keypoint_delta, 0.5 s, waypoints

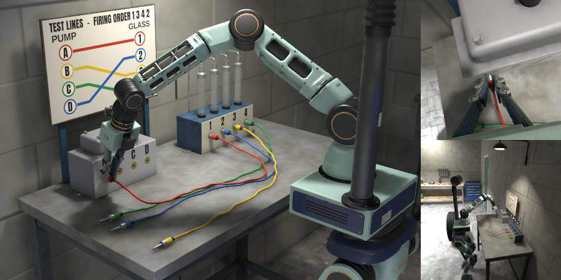R -290 691 1556, -28 93 25, 67 0 74, 17. Base. Camera 1627, 0 35 94, 100 0 0

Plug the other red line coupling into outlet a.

R503501499507498515485498490 B500500500
